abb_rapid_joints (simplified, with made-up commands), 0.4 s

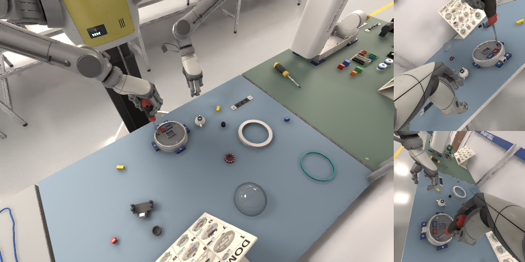R joints 114 52 -119 115 -100 17 -142, 515 -39 200, 1 1 -100, 57 82 2, 26, tips 15 28 134, 26 69 135, 7 71 135, -11 65 132. L joints 85 67 -104 141 -148 65 -79, 432 192 94, 0 0 -100, -98 20 0, 42, tips 14 -22 134, 26 -80 135, 7 -80 135, -11 -44 71. Torso joints 781. Base. Camera 1014 -154 705, -50 31 -81, 57 82 -4
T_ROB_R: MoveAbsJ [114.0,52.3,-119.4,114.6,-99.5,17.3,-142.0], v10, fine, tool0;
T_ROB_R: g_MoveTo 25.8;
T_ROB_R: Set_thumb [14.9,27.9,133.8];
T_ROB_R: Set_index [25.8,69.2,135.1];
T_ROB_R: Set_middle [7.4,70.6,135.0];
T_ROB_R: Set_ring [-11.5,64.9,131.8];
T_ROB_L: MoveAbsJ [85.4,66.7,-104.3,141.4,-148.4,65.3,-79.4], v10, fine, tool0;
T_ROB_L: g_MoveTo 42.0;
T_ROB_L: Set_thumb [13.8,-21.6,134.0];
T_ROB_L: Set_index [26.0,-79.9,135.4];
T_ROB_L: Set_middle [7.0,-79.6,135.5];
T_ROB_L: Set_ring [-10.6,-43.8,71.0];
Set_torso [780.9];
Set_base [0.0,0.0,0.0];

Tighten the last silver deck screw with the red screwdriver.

T_ROB_R: MoveAbsJ [110.5,52.2,-110.3,118.8,-115.4,32.8,-115.4], v100, fine, tool0;
T_ROB_R: g_MoveTo 11.0;
T_ROB_R: Set_thumb [9.9,45.9,128.8];
T_ROB_R: Set_index [23.7,58.0,132.0];
T_ROB_R: Set_middle [7.4,65.5,133.8];
T_ROB_L: MoveAbsJ [85.5,66.7,-104.3,141.4,-148.2,65.2,-79.4], v10, fine, tool0;
T_ROB_L: g_MoveTo 41.8;
T_ROB_L: Set_thumb [14.0,-21.6,134.1];
T_ROB_L: Set_index [26.0,-79.4,135.3];
T_ROB_L: Set_middle [7.0,-79.1,135.4];
T_ROB_L: Set_ring [-10.7,-43.8,71.1];
Set_torso [780.1];
